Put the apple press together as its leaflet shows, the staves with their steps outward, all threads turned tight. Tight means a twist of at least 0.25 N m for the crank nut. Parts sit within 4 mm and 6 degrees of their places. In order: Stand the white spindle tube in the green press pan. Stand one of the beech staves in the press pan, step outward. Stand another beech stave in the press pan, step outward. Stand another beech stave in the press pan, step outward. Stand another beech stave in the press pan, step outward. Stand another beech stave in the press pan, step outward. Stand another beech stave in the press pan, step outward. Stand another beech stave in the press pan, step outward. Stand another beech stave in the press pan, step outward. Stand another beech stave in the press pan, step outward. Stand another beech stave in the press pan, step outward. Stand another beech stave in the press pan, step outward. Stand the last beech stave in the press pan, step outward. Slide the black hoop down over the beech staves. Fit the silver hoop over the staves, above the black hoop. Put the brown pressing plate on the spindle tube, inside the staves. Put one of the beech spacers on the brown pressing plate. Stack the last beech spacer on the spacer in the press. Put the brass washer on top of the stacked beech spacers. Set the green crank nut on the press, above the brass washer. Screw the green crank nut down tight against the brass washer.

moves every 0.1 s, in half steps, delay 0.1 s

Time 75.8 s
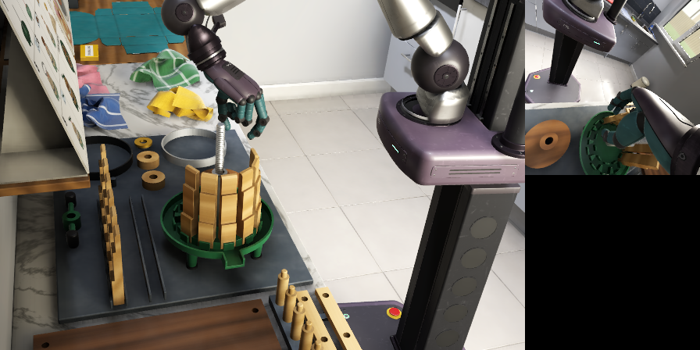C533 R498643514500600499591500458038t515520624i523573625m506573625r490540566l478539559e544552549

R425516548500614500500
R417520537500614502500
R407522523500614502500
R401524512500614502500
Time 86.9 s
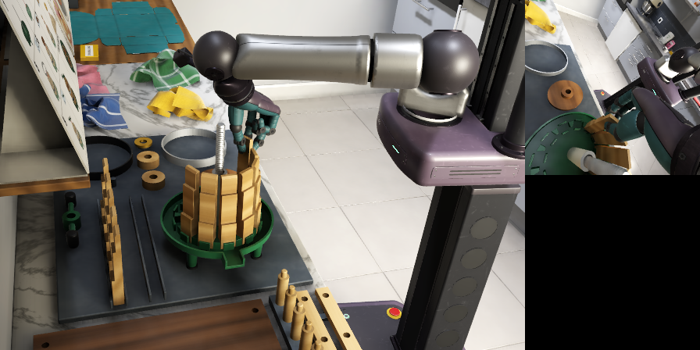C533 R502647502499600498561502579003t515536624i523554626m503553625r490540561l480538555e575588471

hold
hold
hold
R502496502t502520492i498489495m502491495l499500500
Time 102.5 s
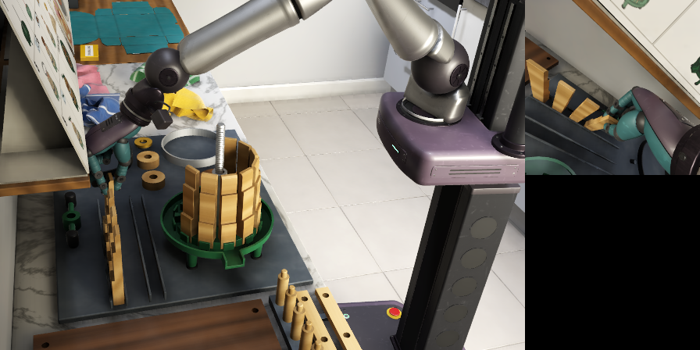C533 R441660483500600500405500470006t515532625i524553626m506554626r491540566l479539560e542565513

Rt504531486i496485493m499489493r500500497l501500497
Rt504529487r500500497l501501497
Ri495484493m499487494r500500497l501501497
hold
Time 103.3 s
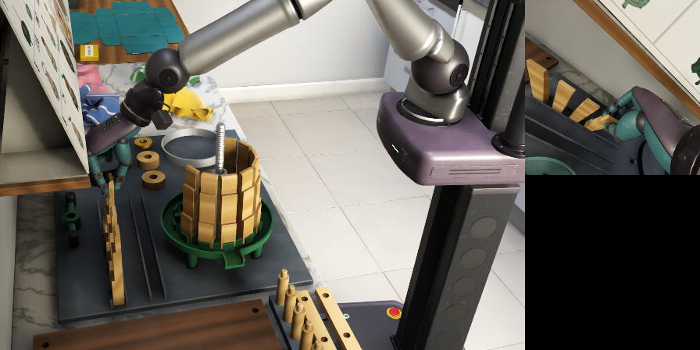C533 R441660483500600500405500470003t516535624i527552626m505553625r490540560l479538554e542565513

R502498502
hold
hold
hold
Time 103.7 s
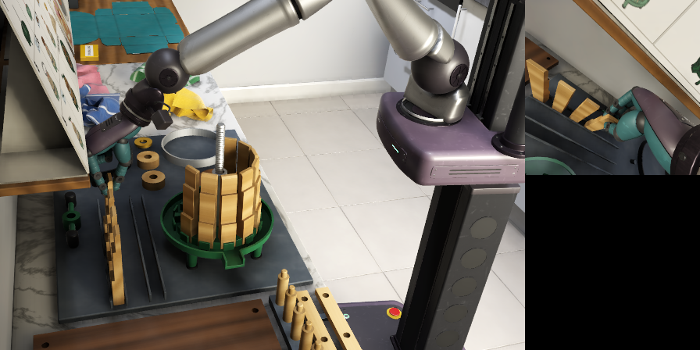C533 R441660483500600500405500470003t516535624i526553626m505553625r490540560l480538554e542565513

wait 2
R508486503499500504500
R515474507498500510500
R525456510495500517500
R530446513495502519500
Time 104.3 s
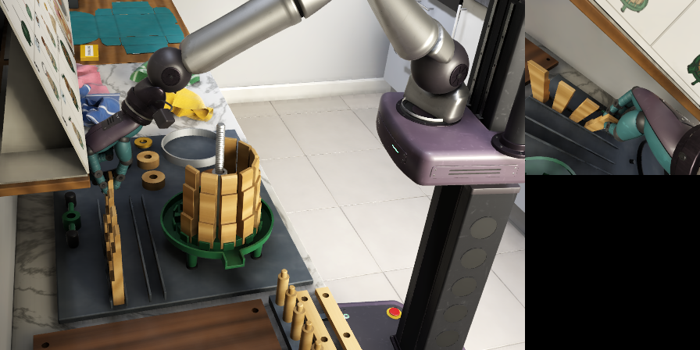C533 R442658483498600499405498470003t516535624i525553627m505553625r490540560l480538554e543563514

R534450518498516512500
R535458522502534500500
R538464527506554491500
R545464534506566487500
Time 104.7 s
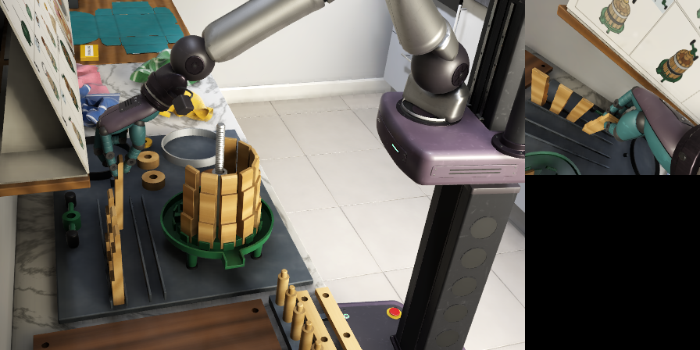C533 R447650486490600498403490478003t516536624i526554627m505554625r490540560l480538554e552556512

R550464541507574485500
R553464545507578485500
R553468547505578483500
R555474548503578482500
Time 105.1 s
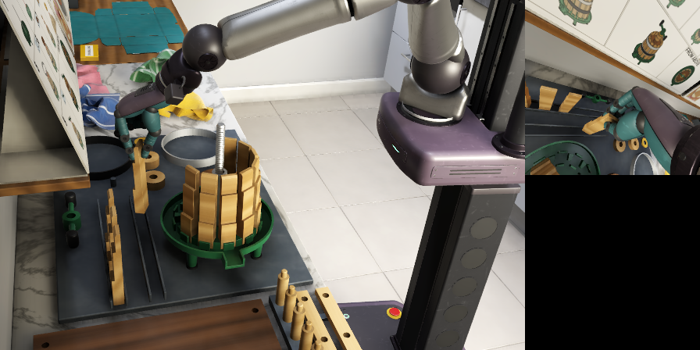C533 R456644493501600504403500524003t516536624i526554627m505554625r490540560l480538554e567562492

R556480550501578482500e513536460
R558486550497578481500e503532470
R560490553495578481500
R560494553493578481500
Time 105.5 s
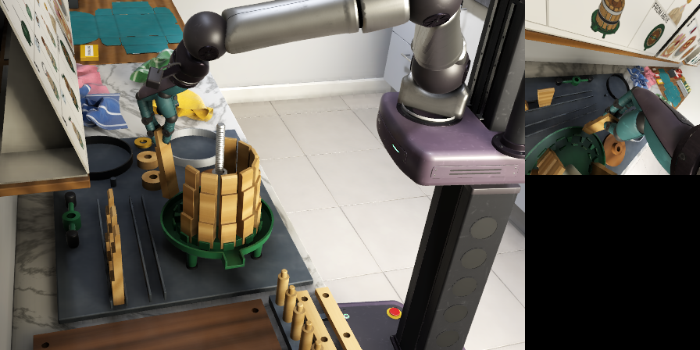C533 R466641501512599499424510564003t516536624i526554627m505554625r490540560l480538554e569567486

R560498553493574483500
R555500548492568485500
R544498538494552489500
R532498528495536493500
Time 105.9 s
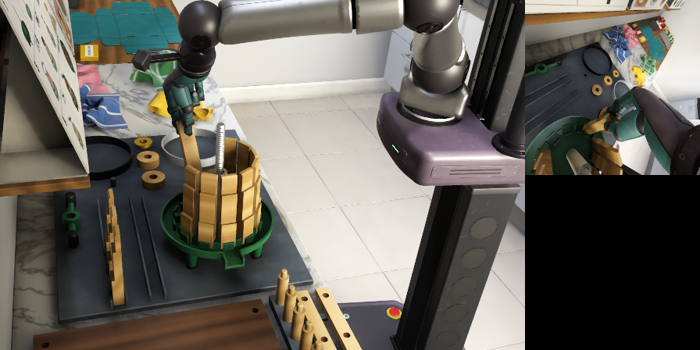C533 R475641508518598489455518587003t516536624i526554627m505554625r490540560l480538554e568567486

R518498515497520495500
R509498510
hold
hold
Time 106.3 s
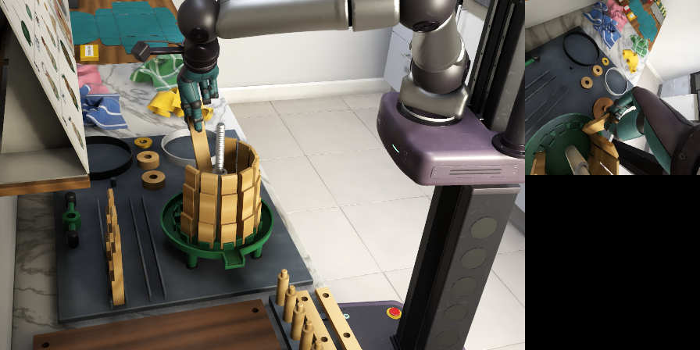C533 R479641511519597484470521593003t516536624i526554627m505554625r490540560l480538554e567567487

hold
R506506499504502501500
R509514495508504501500
R509518495508504501500
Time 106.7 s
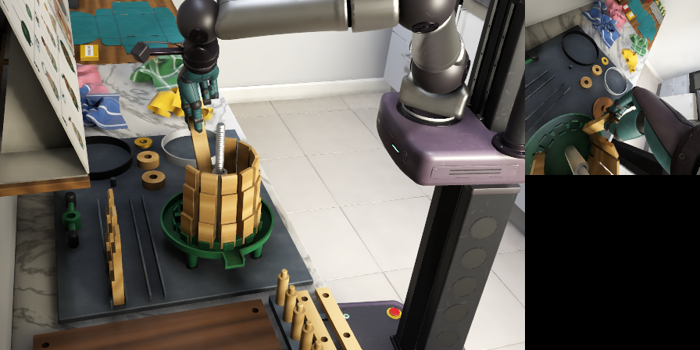C533 R479642511519597485471520594003t516536624i526554627m505554625r490540560l480538554e567568486

R504516499
R502512502
R502510502
R502504502502500502500
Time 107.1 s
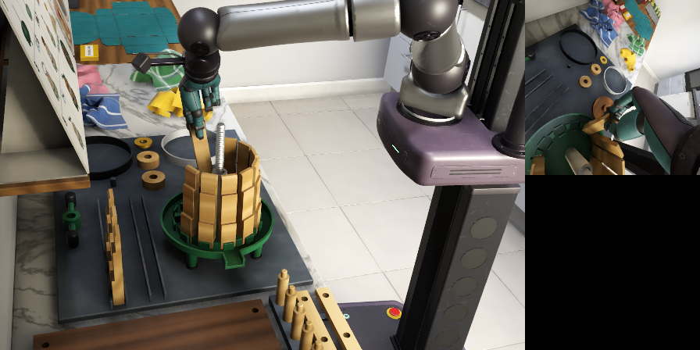C533 R479645510519597487472518594003t516536624i526554627m505554625r490540560l480538554e567570485

R502500500505500507500
R514498490512500514500
R528500480518500523500
R539504472522500528500
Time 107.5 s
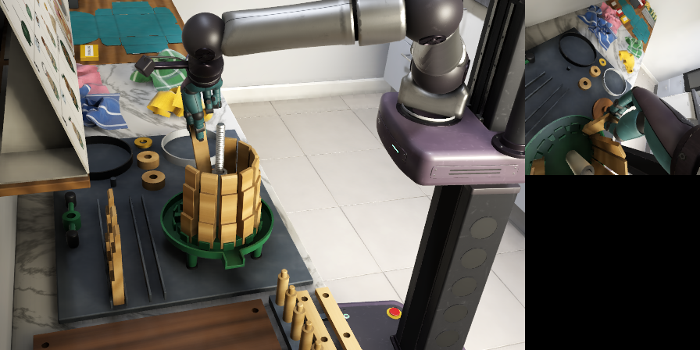C533 R481645509512599493471510595003t516536624i526554627m505554625r490540560l480538554e572571481

R539508472522500528500
R530514479517500521500
R520518489510500512500
R511514498505500505500
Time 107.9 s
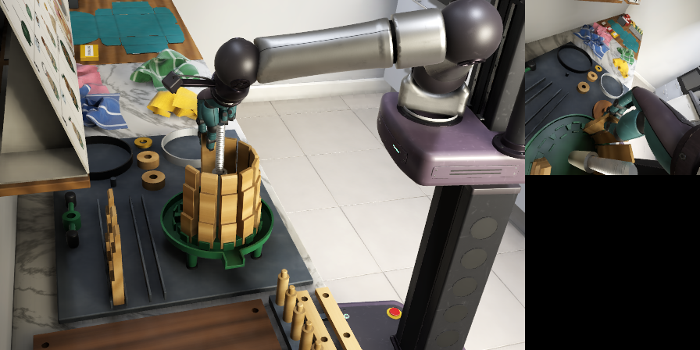C533 R486647505498600504471496596003t516536624i526554627m505554625r490540560l480538554e584576475

hold
R504502501
hold
hold
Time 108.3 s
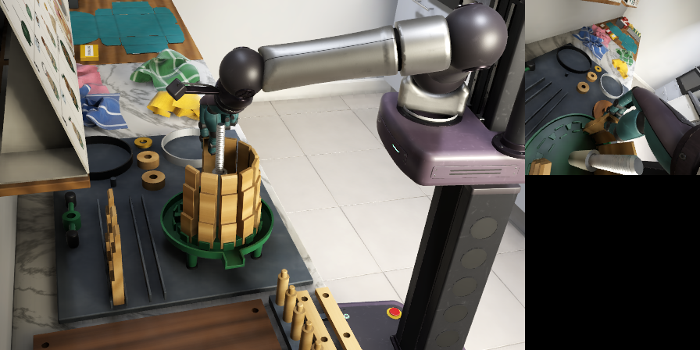C533 R486649505498600505471495595003t516536624i526554627m505554625r490540560l480538554e584577474

hold
R502496502t501515495i498493498m500494497l500499500e503506496
R502492502t499500500i500499500m500499500l500500501
R502488502t500498500i500502500m500502500l500501500
R502480502t500496500i500504500m500504500l500501500
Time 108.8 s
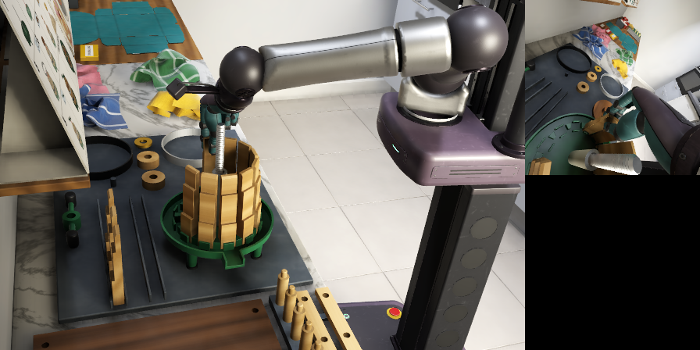C533 R486648505498600505471495595006t516534625i526554627m505555626r490540560l479538555e585578474

R502464502t500492499i499514498m500511499r500500502l500500501
R502450502t500482499i499524498m500518499
R502458502t499488500i499518498m501514500l500500502
R500474502500496500500t499495500i499509499r500500502l501500502
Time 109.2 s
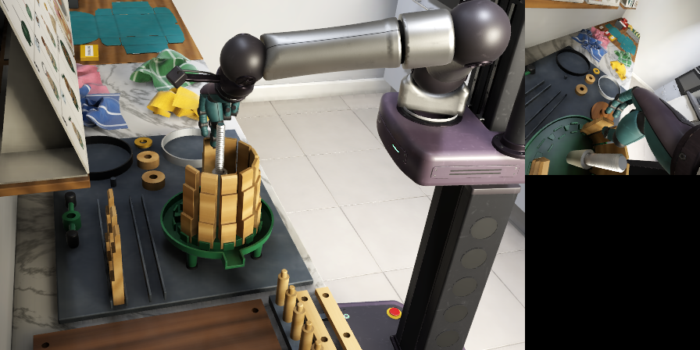C533 R486641505498600505471495595039t516519624i524574625m505571625r490540561l479538556e586575475

R487480494500480500500i499500500r500500502
R470478485498458500500t500502500r500500502l501500502
R449486475498434500500r500500502l500500501
R435502467498418498500r500500502
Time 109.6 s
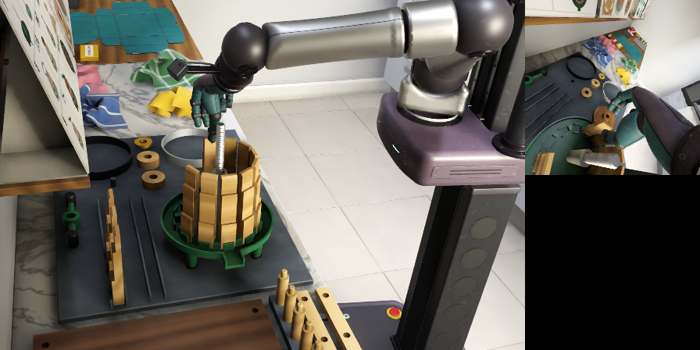C533 R482638502497600504452496587038t515520624i523574625m506573625r490540564l479538558e586570478

R425524463498408498500l500501501
R422540458498404498500r500501501
R421550460496402499500
R422554458496402499500
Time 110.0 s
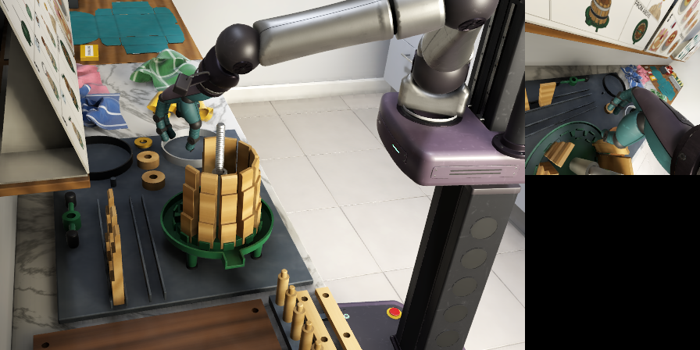C533 R470643496499600502416498555038t515520624i523574625m506573625r490540565l479539559e581564484

R421554460498402500500
R421552460498404500500
R427546463498412500500
R435538467496426501500
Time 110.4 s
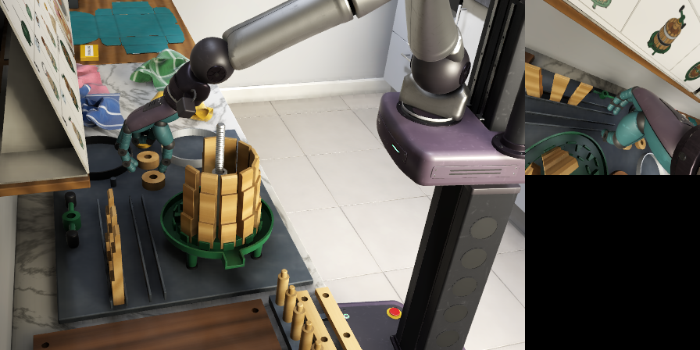C533 R455654488501600501400501494038t515520624i523574625m506573625r490541566l479539559e557557504

R441528466496452501500
R447520465
R459516467498490502500
R470512475
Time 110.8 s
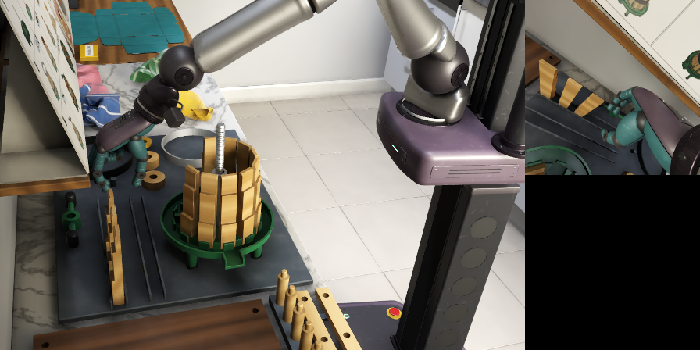C533 R446658482500600500404500473038t515520624i523574625m506573625r490541566l479539559e547561512

R484506487
hold
hold
R502500502
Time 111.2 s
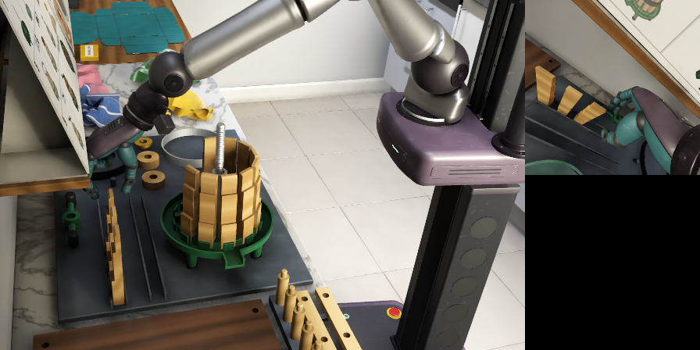C533 R443660480500600500404500472038t515520624i523574625m506573625r490541566l479539559e543565511

hold
hold
R503498494t500504500i500495500m500495500
R507498485
R509498469500498500500t500504500i500495500m500495500
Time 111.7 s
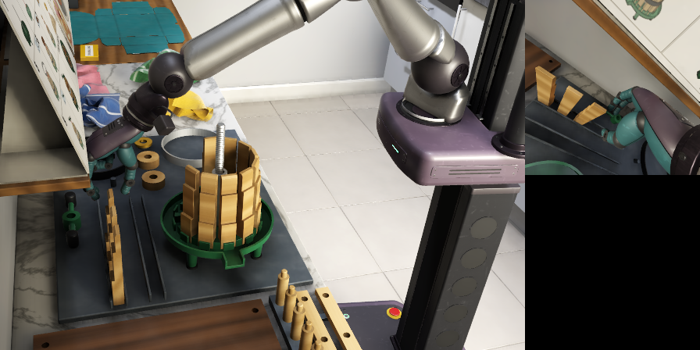C533 R443660479500600500404500472034t515522624i523571625m506571625r490541566l479539559e543565511

R511500459500496500500t500504500i500495500m500495500
R511498459i500495500m500495500
R509498469t500504500i500495500m500495500
R507498483500498500500t500504500i500495500m500495500
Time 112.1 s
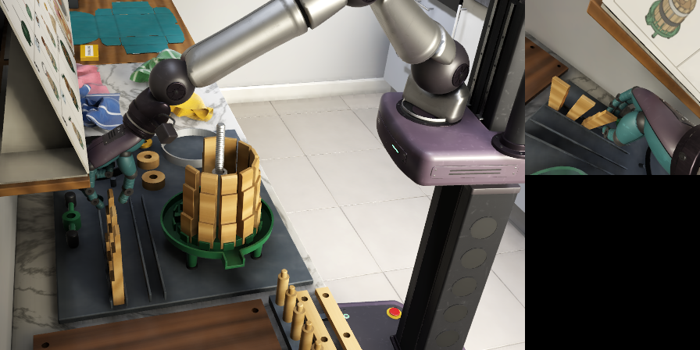C533 R444660472500600500404500470022t515527624i523564625m506564626r490541566l479539559e545566507

Rt500504500i500495500m500495500
Rt500504500i500495500m500494500
Rt499504500i500495500m500494500
Rt499504500i500495500m500494500
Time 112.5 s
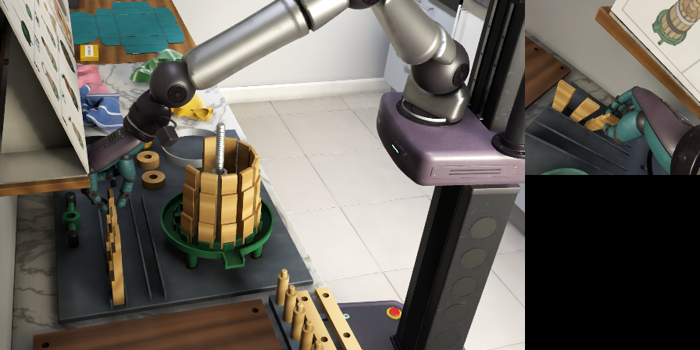C533 R445660471500600500405500470010t515532624i524558626m506557626r490541566l479539559e545567507

Rt500504500i500495500m500494500
Rt500501500i500494500m500498500
Rt501506498i500497499m500497498
Rt502517494i498494496m499493495r500500498l500500498
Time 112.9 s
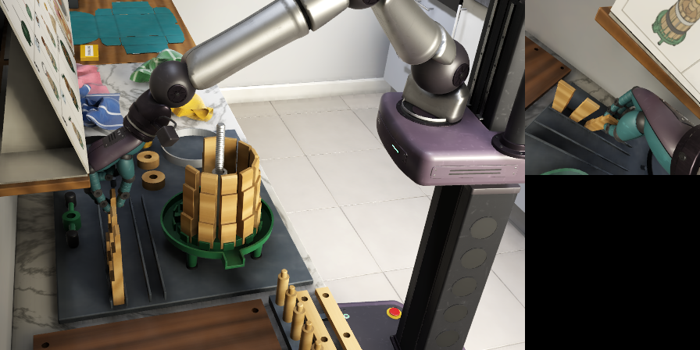C533 R445660471500600500405500470006t515532625i524554626m506553626r490541566l479539559e545567507

Rt503527489i497490495m499488493r500500497
Rt503528488i497488494m499487493l501500497
Rr500500497
Ri497487494l501499497
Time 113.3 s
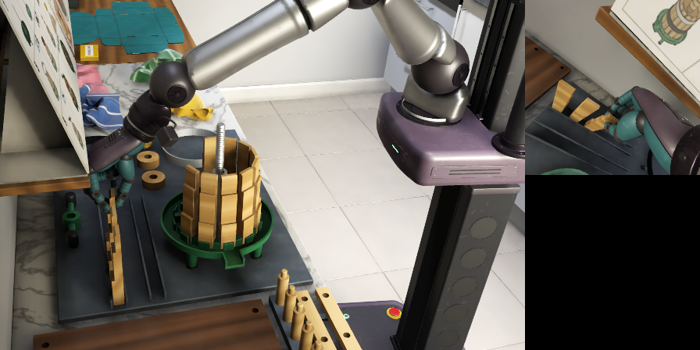C533 R445660471500600500405500470003t515535624i523554625m507553625r491540563l479539556e545567507

Rm498487493l501499498
hold
Rt503526489
hold
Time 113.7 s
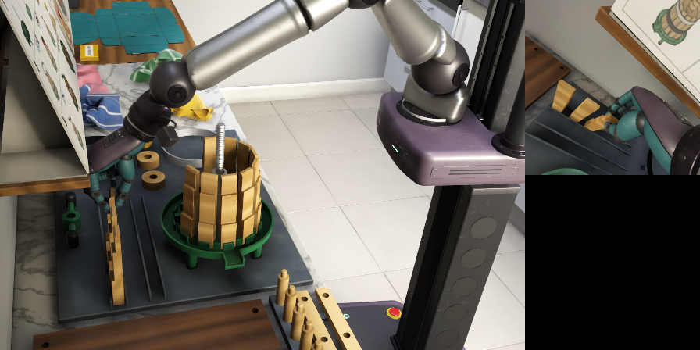C533 R445660471500600500405500470003t515535624i522554625m505553625r491540561l480538554e545567507

hold
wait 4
R507486505497500504500
R515472507496500510500
R523454510495500517500
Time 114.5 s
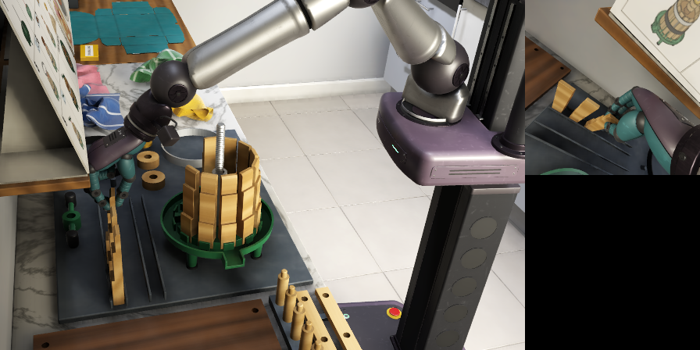C533 R445659471498600499405498470003t515535624i522554625m505553625r491540561l480538554e546565507

R530446513495504519500
R534446526499518508500
R538450541505536495500
R543452560509554481500e573502429
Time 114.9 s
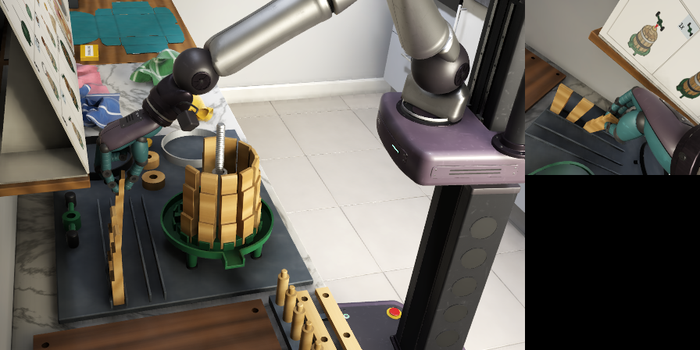C533 R451650475492600499403492478003t515535624i522554625m505553625r491540561l480538554e556558505

R549452573510568475500
R555456584509576471500
R558464591505578468500
R557474593503576468500
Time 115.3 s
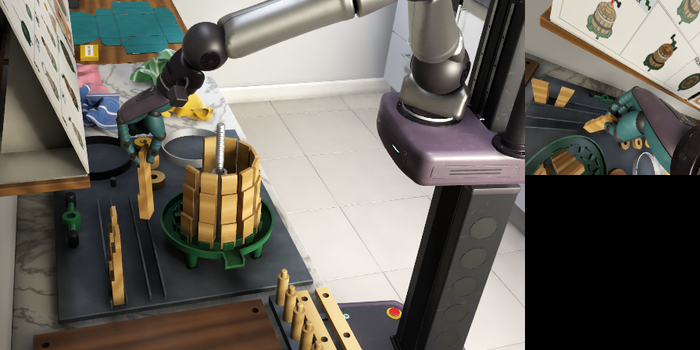C533 R458644486506600503401505514003t515535624i522554625m505553625r491540561l480538554e565559497

R554484588499570469500
R545490572498554475500
R534496552499538484500
R519498530500522490500
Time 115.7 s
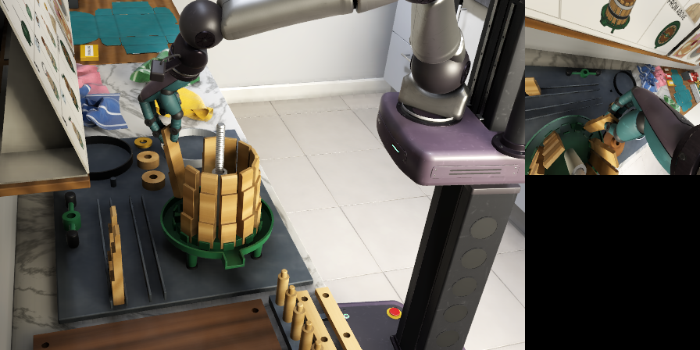C533 R467641499522598497415521549003t515535624i522554625m505553625r491540561l480538554e566559495

hold
hold
hold
R506508503503504496500
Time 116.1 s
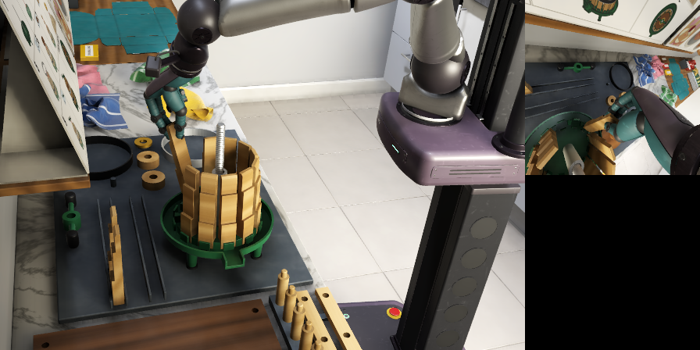C533 R469641502525597496420523555003t515535624i522554625m505553625r491540561l480538554e565559495

R508516501505508495500
R508520501
R504518501
R504512501500502500500
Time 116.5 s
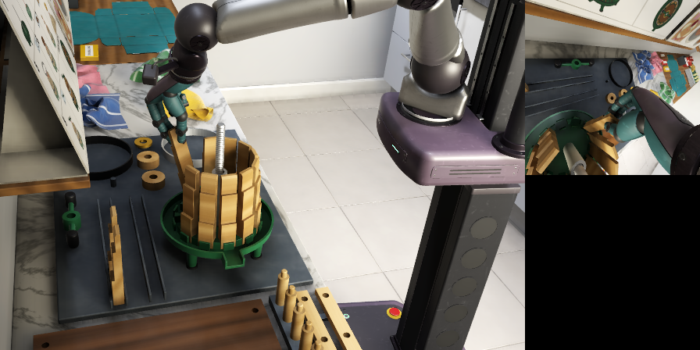C533 R470644502527596497422524558003t515535624i522554625m505553625r491540561l480538554e564562494

R502508502
R500504502500500502500
R502502500501500506500
R519500497503500519500
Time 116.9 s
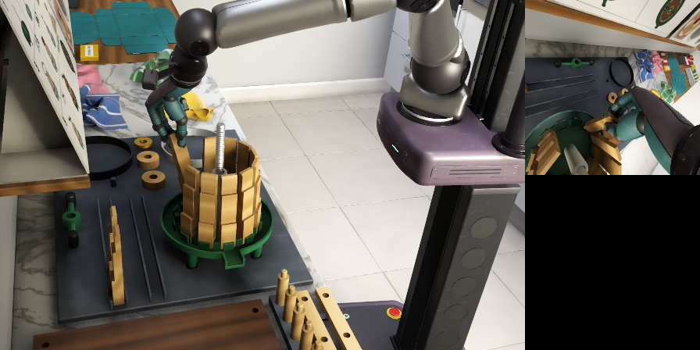C533 R470645501526596497422523559003t515535624i522554625m505553625r491540561l480538554e564562493

R537498496505500529500
R550500494504500535500
R549506496505500533500
R537516498504500525500
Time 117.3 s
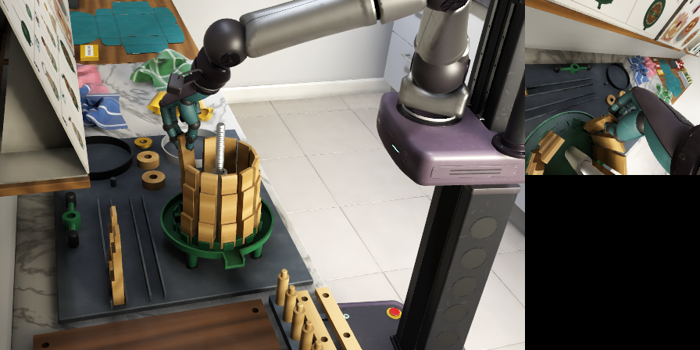C533 R475646500510599499420509559003t515535624i522554625m505553625r491540561l480538554e574560490

R524518500503500517500
R512514500
hold
R504502503
